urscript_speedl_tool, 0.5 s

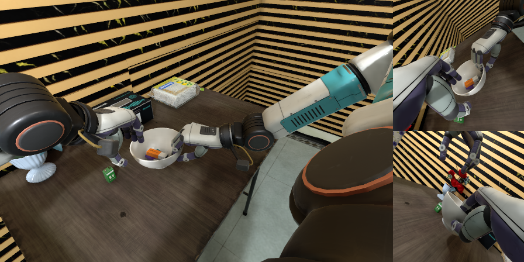R -52 397 393, -58 81 7, -80 -59 10, 0, tips 17 41 119, 20 58 121, 7 51 121, -12 51 118, -27 61 108. L -141 300 320, 5 99 16, -29 17 -94, 50, tips 15 -15 122, 21 -80 123, 4 -80 123, -13 -81 120, -28 -82 106. Camera 503, 0 62 79, 100 0 0

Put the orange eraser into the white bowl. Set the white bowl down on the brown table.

speedl(in_tool([-0.175, -0.085, -0.025, 0.00, 0.00, 0.00]), a=5) # right
rq_move(255) # right
set_thumb([0.000, 0.000, 0.000]) # right
set_index([0.000, 0.000, 0.000]) # right
set_middle([0.000, 0.000, 0.000]) # right
set_ring([0.000, 0.000, 0.000]) # right
set_little([0.001, 0.001, 0.001]) # right
speedl(in_tool([0.000, 0.000, 0.000, 0.00, 0.00, 0.00]), a=5) # left
rq_move(119) # left
set_thumb([0.000, 0.000, 0.000]) # left
set_index([0.000, 0.000, 0.000]) # left
set_middle([0.000, 0.000, 0.000]) # left
set_ring([0.000, 0.000, 0.000]) # left
set_little([0.000, 0.000, 0.000]) # left
